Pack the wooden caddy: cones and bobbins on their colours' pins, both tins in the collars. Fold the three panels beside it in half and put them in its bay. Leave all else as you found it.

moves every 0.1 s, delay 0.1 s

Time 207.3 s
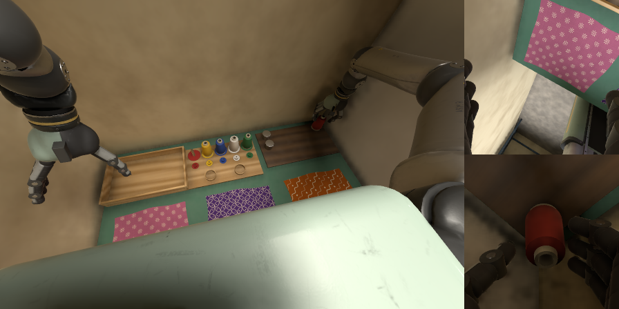C560 R620651390503600506410500544052t500464645i523534646m500534647r477534646e613551317 L417584282477590464582538543126t500576645i523426647m500426647r477426647e393484255 E488560

R499505499
R500504499
R500503499
hold
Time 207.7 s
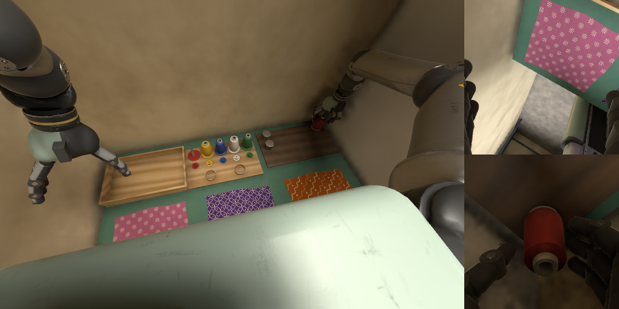C560 R620653390503600506410500544052t500464645i523534646m500534647r477534646e612552318 L417584282477590464582538543126t500576645i523426647m500426647r477426647e393484255 E488560

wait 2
Rt500503500i500497500m500496500r500497500
Rt500507500i500493500m500493500r500493500
Rt500510500i500490500m500490500r500490500
Rt500511500i500489500m500493500r500489500
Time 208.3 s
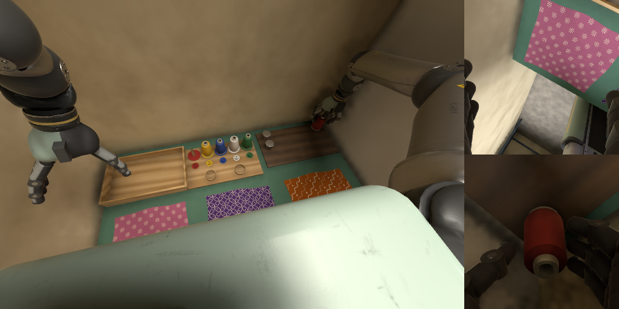C560 R620653391503600506410500544048t500466645i523532646m500532647r477532646e612552318 L417584282477590464582538543126t500576645i523426647m500426647r477426647e393484255 E488560

Rt500504499i500499500m500498499r500499500
Rt500508497i500499499m500495498r500499499
Rt500513495i500497498m500490497r500497498
hold
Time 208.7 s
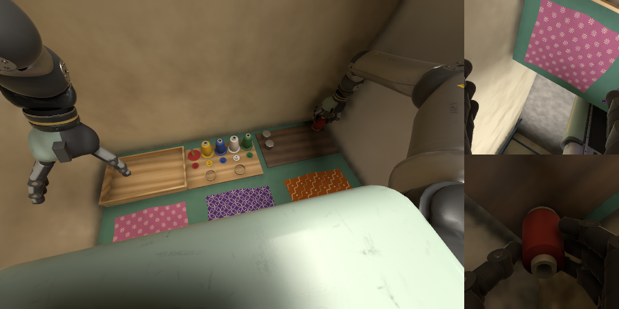C560 R620653390503600506410500544039t500472645i523525646m500529647r477525646e612552318 L417584282477590464582538543126t500576645i523426647m500426647r477426647e393484255 E488560

Rt500513496i500494499m500486497r500494499
Rt500512497m500485497r500496500
Rm500484497r500496500
Rt500512497i500498500m500483496r500496499
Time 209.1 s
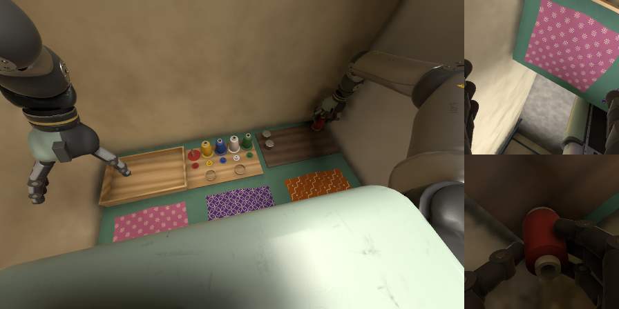C560 R620653391503600506410500544037t500475643i523519645m500530647r477521645e612552318 L417584282477590464582538543126t500576645i523426647m500426647r477426647e393484255 E488560

hold
Rt500513497m500483496r500496499
hold
R500499499 Le499496504
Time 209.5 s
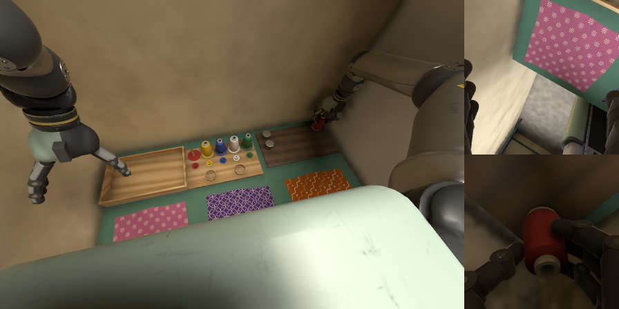C560 R620653391503600506410500544037t500475644i523518645m500530647r477521645e612552318 L417584282477590464582538543126t500576645i523426647m500426647r477426647e393484255 E488560

R499497498
R499493498
R499489497
R497483497
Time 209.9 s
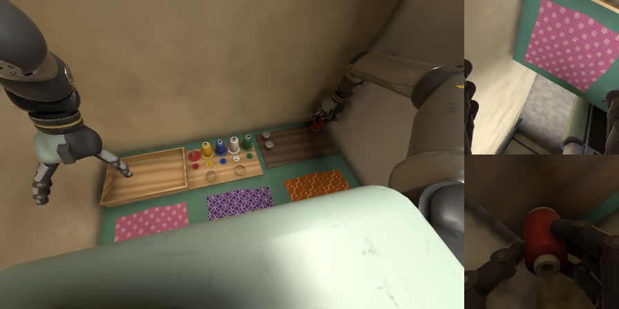C560 R620654390503600506410500544037t500475644i523517645m500530647r477521645e613552317 L417586282477590464582538542126t500576645i523426647m500426647r477426647e393485256 E488560

R494479495
R488478493
R480480489
R473482486
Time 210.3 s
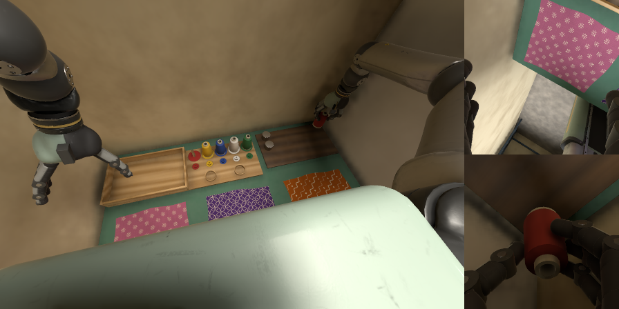C560 R617645389503600506410500544037t500475644i523517645m500530647r477521645e616548315 L417586282477590464582538543126t500576645i523426647m500426647r477426647e393485256 E488560

R466484483
R462486482
R461486482e502490497
R460485481
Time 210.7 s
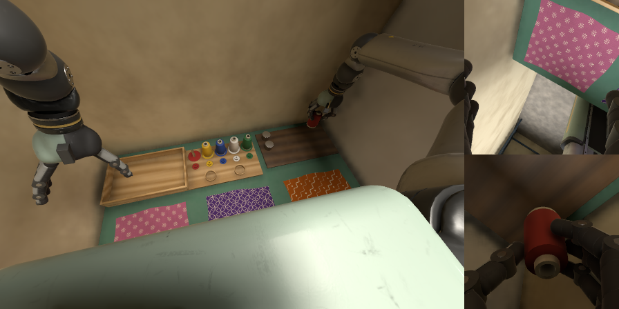C560 R603638382503600507410500543037t500475644i523517645m500530647r477521645e621545310 L417586282477590464582538543126t500576645i523426647m500426647r477426647e393485256 E488560

R459485481e498488501
R460486481e495487503
R460487482e492487506
R458489482e489485508
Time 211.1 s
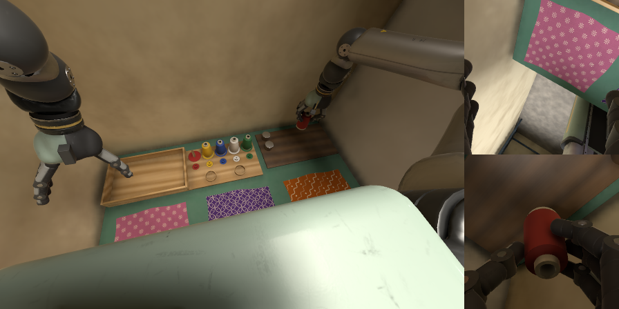C560 R586631374503600507410500544037t500475644i523517645m500530647r477521645e620540310 L417586282477590464582538543126t500576645i523426647m500426647r477426647e393485256 E488560

R456491484499501501500e486486511
R456494485499504501500e481487514
R454496487499506500500e477488517
R456499489500507500500e474491518
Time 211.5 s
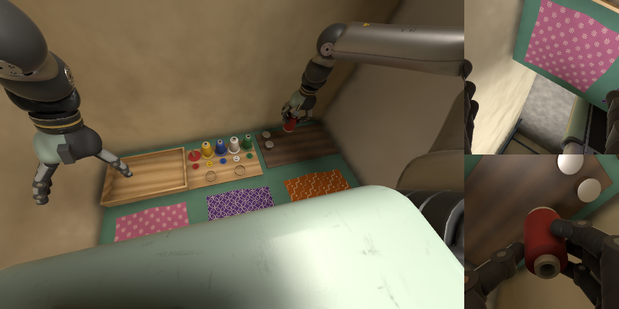C560 R567627367503600506411500546037t500475644i523517645m500530647r477521645e614534315 L417586282477590464582538543126t500576645i523426647m500426647r477426647e393485256 E488560

R455500490500506500500
R454500490500506501500e469492518
R455500490500506501500e467488516
R455500490500506501500i500499500m500482496r500495499e464491516
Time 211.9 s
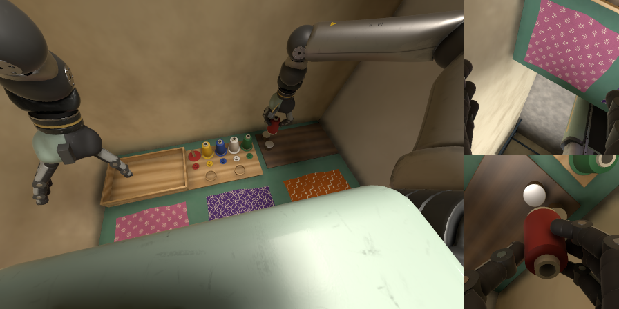C560 R547627363504600506416500555037t500476644i523517645m500530647r477521645e602530323 L417586282477590464582538542126t500576645i523426647m500426647r477426647e393485256 E488560

R454500489500506501500
R455500490500506500500
R455500490499507500500e461498513
R454500490499507501500e457490509
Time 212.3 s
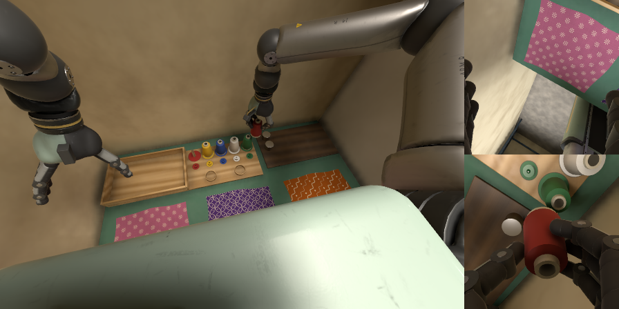C560 R527627359505600506422500562037t500475645i523517645m500530647r477520645e587528329 L417586282477590464582538543126t500576645i523426647m500426647r477426647e393485256 E488560

R455500490500506501500e457492507
R455500490501506500500e459497506
R455500489500506500500e459502505
R456501490500506501500e459504503
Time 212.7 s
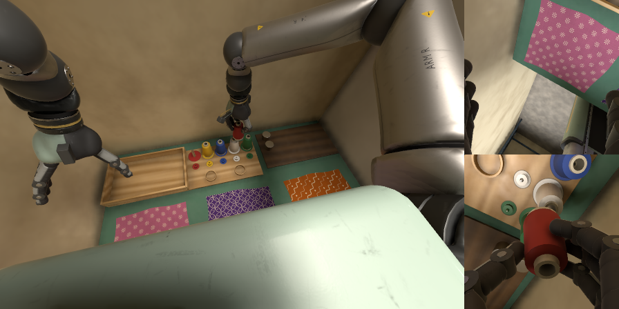C560 R507627355505600505428500570037t500475645i523517645m500530647r477520645e568525333 L417586282477590464582538543126t500576645i523426647m500426647r477426647e393485256 E488560

R455501490500506501500
R455500490500506500500
R455500490500506500500
R456501490500506500500
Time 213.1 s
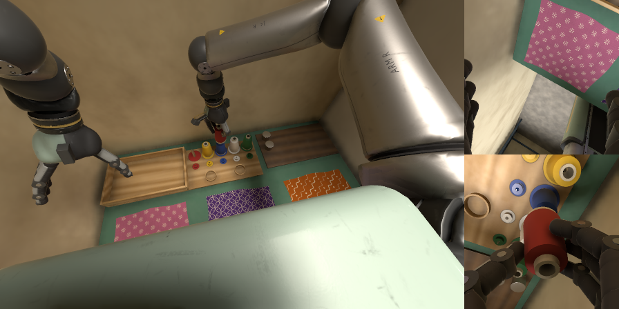C560 R487626351506600504435501576037t500475645i523517645m500530647r477520645e549527334 L417586282477590464582538543126t500576645i523426647m500426647r477426647e393485256 E488560

R458500490501506501500e458502491
R461500491501506501500e459494487
R464500492500506500500e460495485
R470503493500505500500
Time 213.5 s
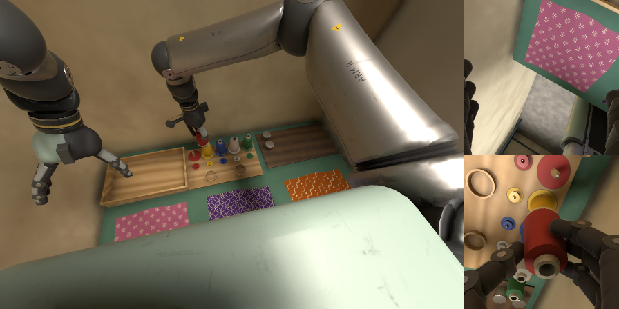C560 R468627347506600504443500582037t500475645i523517645m500530647r477520645e531528330 L417586282477590464582538543126t500576645i523426647m500426647r477426647e393485256 E488560

R477509495
R484513497
R491514499
R495513499
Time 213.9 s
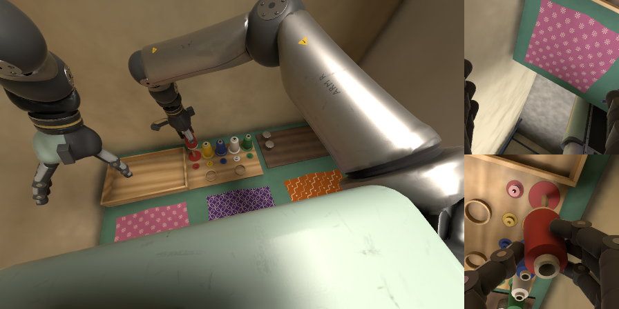C560 R457630345506600503447501585037t500475645i523517645m500530647r477520645e519531325 L417586282477590464582538542126t500576645i523426647m500426647r477426647e393485256 E488560

R498509499
R500505499
hold
hold
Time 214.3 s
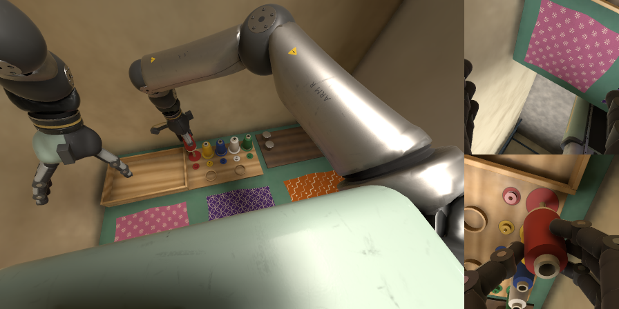C560 R455634345506600503447500585037t500475645i523517645m500530647r477520645e517534325 L417586282477590464582538543126t500576645i523426647m500426647r477426647e393485256 E488560

hold
hold
hold
R502500500
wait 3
R502501498501500501500
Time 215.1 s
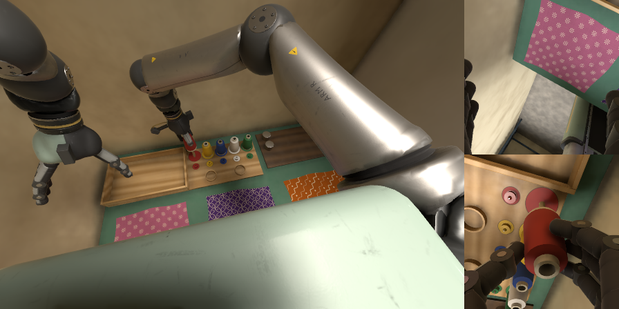C560 R455634346506600504446500584037t500475645i523517645m500530647r477520645e517534325 L417586282477590464582538543126t500576645i523426647m500426647r477426647e393485256 E488560

R503502497502500503500
R504503497501501503500
R503503498
R501504499500500501500
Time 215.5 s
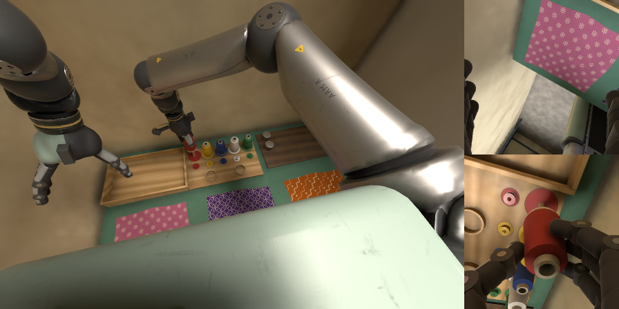C560 R456635345503600505447497585037t500475645i523517645m500530647r477520645e520534327 L417586282477590464582538543126t500576645i523426647m500426647r477426647e393485256 E488560

R500505499
R501506499
R501506499
R501506499
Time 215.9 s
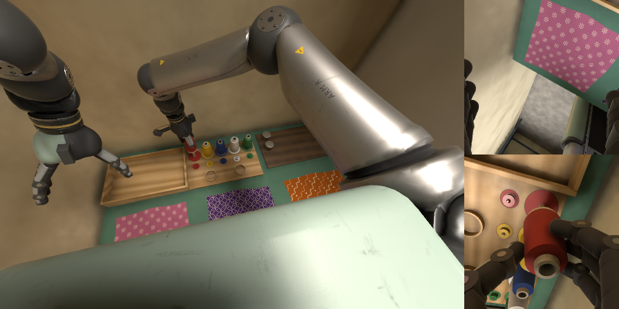C560 R456637345503600505447497585037t500475645i523517645m500530647r477520645e521536327 L417586282477590464582538543126t500576645i523426647m500426647r477426647e393485256 E488560

R501506499
R501506500t500512497r500495498
R501506500
R501505499
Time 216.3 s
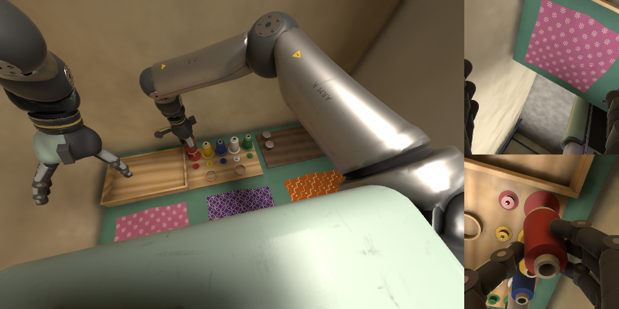C560 R456639345503600505447497585037t500475645i523517645m500530647r477520645e520538327 L417586282477590464582538543126t500576645i523426647m500426647r477426647e393485256 E488560

R501505499
R501506499
R501506499
R501506499
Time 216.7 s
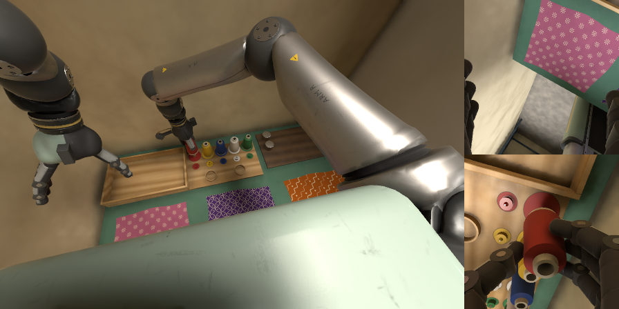C560 R456642345503600505447497585037t500475645i523517645m500529647r477519645e520539327 L417586282477590464582538543126t500576645i523426647m500426647r477426647e393485256 E488560

R501506500
R501506499
R501506499
R501506499
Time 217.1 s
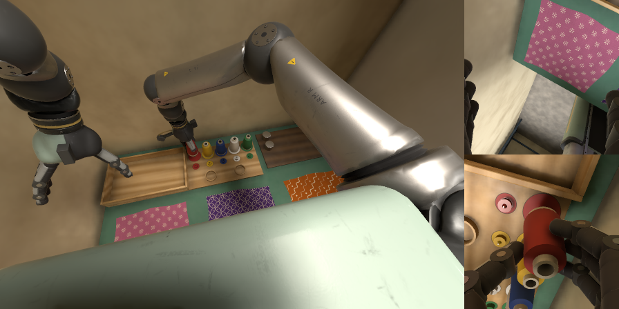C560 R456644345503600505447497585037t500475645i523517645m500529647r477519645e520541327 L417586282477590464582538543126t500576645i523426647m500426647r477426647e393485256 E488560

R501506499
R501506500
R501506500e499507500
R501506499e501510501
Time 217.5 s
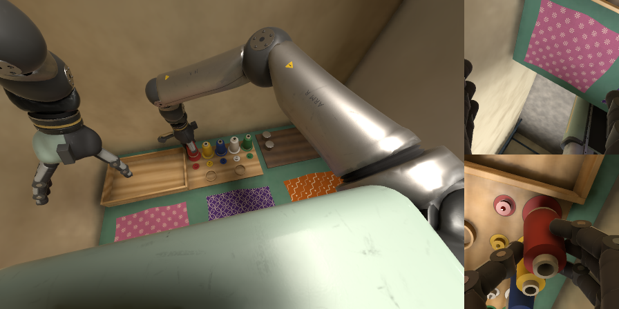C560 R456647345503600505447497585037t500475645i523517645m500529647r477519645e519543327 L417586282477590464582538543126t500576645i523426647m500426647r477426647e393485256 E488560

R501506499e499507499
R501506499
R501505499
R501506499
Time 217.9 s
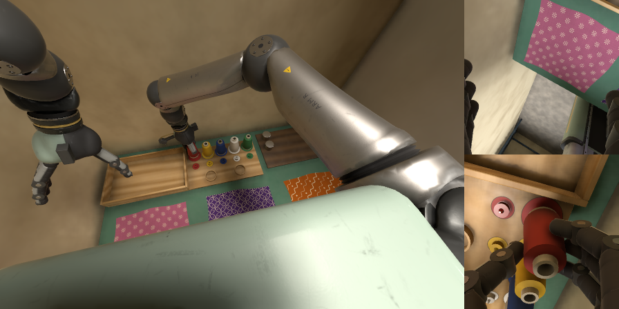C560 R456649345503600505447497585037t500475645i523517645m500529647r477519645e519546327 L417586282477590464582538543126t500576645i523426647m500426647r477426647e393485256 E488560

R501506500
R501506499
R501506499
R501505499
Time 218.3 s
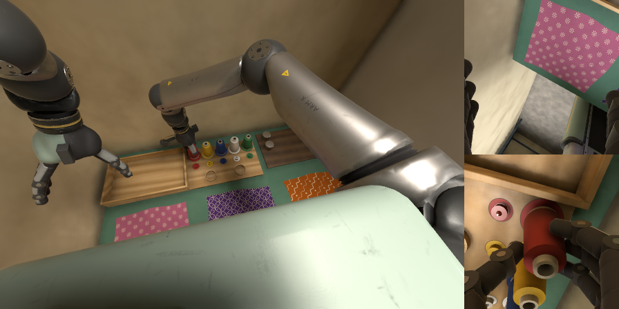C560 R456652345503600505447497585037t500475645i523517645m500529647r477519645e519547327 L417586282477590464582538543126t500576645i523426647m500426647r477426647e393485256 E488560

R501504499
R502503499
R502502500
R501502500
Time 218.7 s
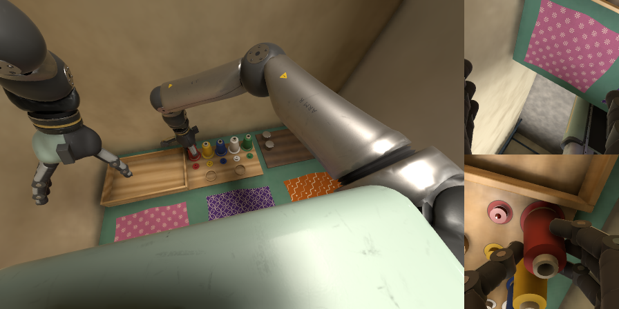C560 R456653345502600505447497585037t500475645i523517645m500529647r477519645e519549327 L417586282477590464582538543126t500576645i523426647m500426647r477426647e393485256 E488560

R501503499
hold
R502503499
R501500500
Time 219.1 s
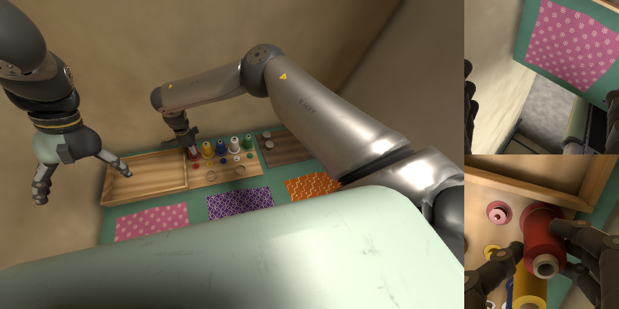C560 R456654345502600505447497585037t500475645i523517645m500529647r477519645e518549327 L417586282477590464582538543126t500576645i523426647m500426647r477426647e393485256 E488560

R502500500
hold
hold
hold
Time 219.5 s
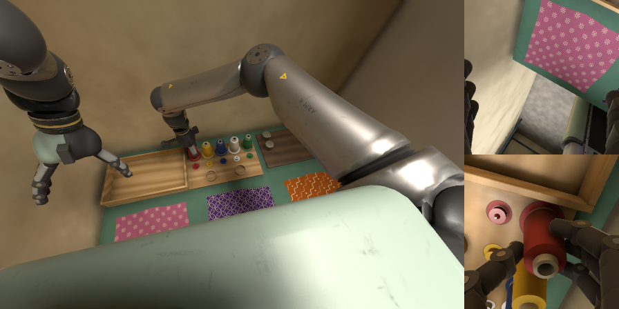C560 R456654345503600505447497585037t500475645i523517645m500529647r477519645e518549327 L417586282477590464582538543126t500576645i523426647m500426647r477426647e393485256 E488560

R501501499
Rt500507498m500490498r500498500
R502501499t500501500m500499500r500499500
Rt500499500i500501500m500501500r500501500
hold
Rt500499500i500502500m500500499r500501500
Rt500498500i500502500m500501500r500501500
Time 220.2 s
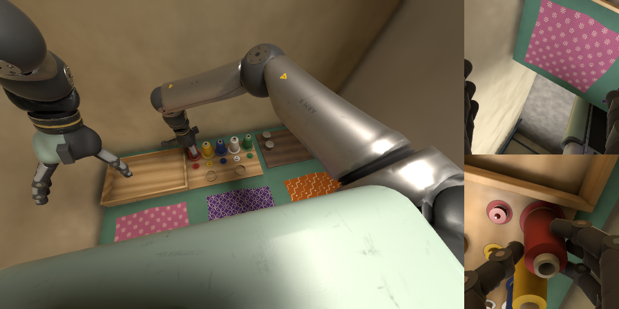C560 R456654345503600505447497585041t500473645i523517645m500532647r477521645e519549327 L417586282477590464582538543126t500576645i523426647m500426647r477426647e393485256 E488560

Rt500495500i500505500m500504500r500505500
Rt500492500i500512502m500507500r500512501
Rt500492500i500514502r500512501
Ri500511501m500503499
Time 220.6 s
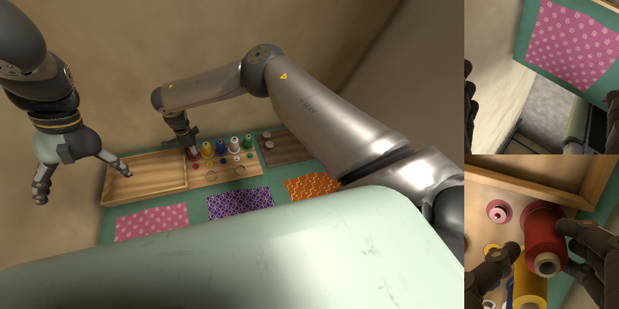C560 R456654345503600505447497585050t500468645i523525646m500536647r477528646e519549327 L417586282477590464582538543126t500576645i523426647m500426647r477426647e393485256 E488560

Rm500500499
Ri500503501m500498500
R501498499t500498499i500503500m500499500r500503500
R501494499m500499500
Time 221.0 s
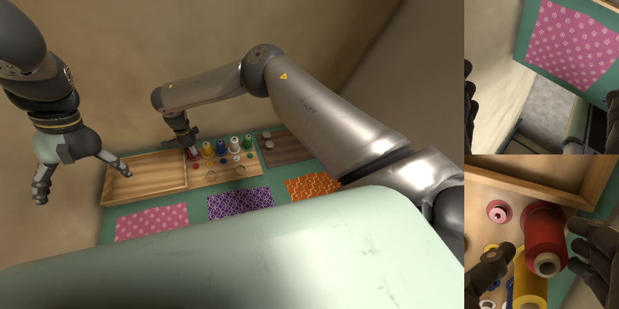C560 R456654345503600505447497585055t500464645i523534647m500537647r477534646e519549327 L417586282477590464582538543126t500576645i523426647m500426647r477426647e393485256 E488560

R501489499t500498500i500502500
R500482499
R503476500
R509471500
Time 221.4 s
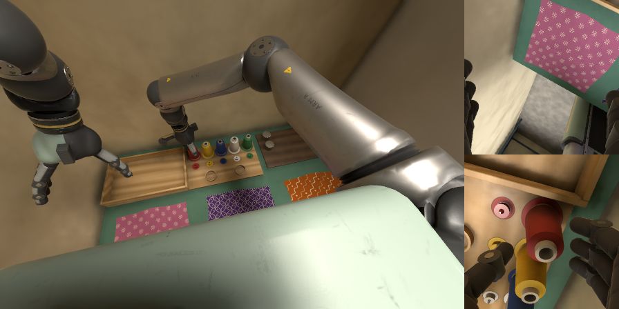C560 R456647345502600505447497585057t500462645i523536647m500536646r477536646e519546327 L417586282477590464582538543126t500576645i523426647m500426647r477426647e393485256 E488560

R515473501500497500500
R524485502500490500500
R531495503499485500500e529486509
R538500505499484500500r500500501e533487509
